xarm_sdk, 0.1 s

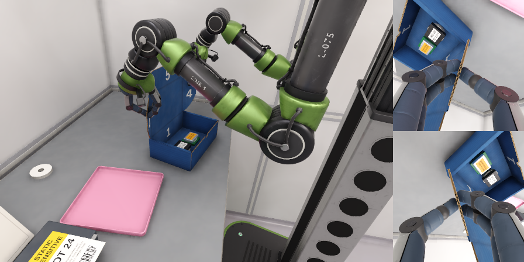R 472 -107 195, 5 39 -92, -81 56 19, 0, tips 0 -7 144, 12 6 145, -12 9 147. L 472 182 195, 5 -40 -92, 81 55 -20, 0, tips 0 8 144, 12 -5 145, -12 -8 147. Base. Camera 108 674 512, 33 -78 -53, -91 -42 6
right.set_servo_cartesian([471.5, -106.7, 195.4, 168.1, 20.3, -128.9])
right.set_gripper_position(0)
right.move_thumb(0.0, -7.0, 144.3)
right.move_index(11.5, 5.6, 145.5)
right.move_middle(-11.5, 8.7, 146.8)
left.set_servo_cartesian([472.1, 182.2, 194.8, -167.8, 20.4, 128.6])
left.set_gripper_position(0)
left.move_thumb(0.0, 7.7, 144.1)
left.move_index(11.5, -4.8, 145.0)
left.move_middle(-11.5, -8.1, 146.7)
base.move(0.0, 0.0, 0.0)

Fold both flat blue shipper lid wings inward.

right.set_servo_cartesian([460.7, -100.7, 193.5, 169.1, 21.3, -140.6])
right.move_thumb(0.0, 13.1, 133.0)
right.move_index(11.5, -8.9, 138.2)
right.move_middle(-11.5, -10.4, 137.7)
left.set_servo_cartesian([461.3, 176.5, 193.2, -169.0, 21.3, 140.1])
left.move_thumb(0.0, -11.4, 133.5)
left.move_index(11.5, 9.1, 139.0)
left.move_middle(-11.5, 11.6, 136.7)
base.move(-0.1, 0.0, 0.0)
